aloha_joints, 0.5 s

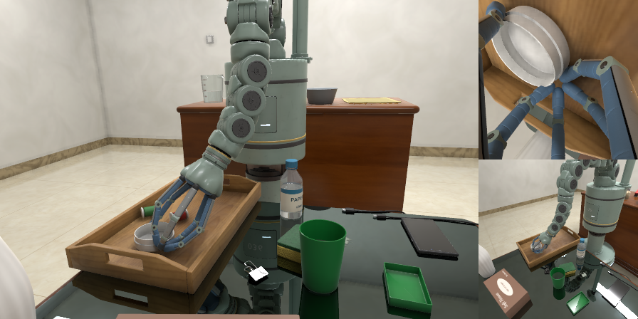R joints -12 29 4 21 59 -11 -104, 613 -93 29, 46 -43 -78, 69 73 0, 68, tips 0 -98 193, 11 -4 190, 6 9 192, -6 9 192, -10 -3 192. Torso joints 18. Camera 1115 230 365, -92 -28 -27, -28 96 -3
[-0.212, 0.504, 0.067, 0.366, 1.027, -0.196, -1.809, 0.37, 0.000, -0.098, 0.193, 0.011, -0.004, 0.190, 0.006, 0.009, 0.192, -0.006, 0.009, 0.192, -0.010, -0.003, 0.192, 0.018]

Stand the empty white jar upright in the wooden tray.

[-0.207, 0.504, 0.065, 0.366, 1.014, -0.195, -1.795, 0.45, 0.000, -0.120, 0.184, 0.010, -0.003, 0.191, 0.006, 0.008, 0.191, -0.006, 0.008, 0.191, -0.010, -0.003, 0.191, 0.018]
